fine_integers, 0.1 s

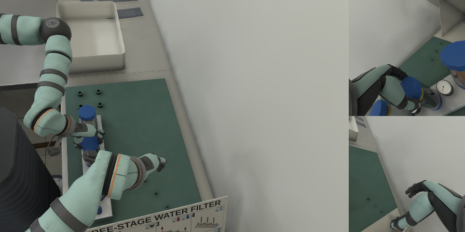R 537 -282 360, 0 0 -100, 89 46 0, 66, tips 13 0 105, 18 79 105, 3 78 105. L 402 -74 187, 0 0 -100, -98 -19 0, 54, tips 13 -7 105, 18 -72 105, 4 -74 105. Base. Camera 462 -525 985, 25 53 -81, 96 -24 14
53699,-28163,36004,-16379,-26764,-27,6621,1253,-9,10452,1791,7900,10536,336,7845,10520,40208,-7390,18745,24208,-20004,63,5374,1292,-676,10466,1797,-7239,10520,365,-7381,10541,0,0,0

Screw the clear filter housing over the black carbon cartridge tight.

53626,-28043,36070,-16382,-26773,-17,6650,1255,-91,10438,1789,7918,10534,328,7904,10516,40187,-7307,18755,22569,-21818,24,3731,1293,-1520,10416,1748,-6384,10470,366,-6869,10492,-5,-12,-1
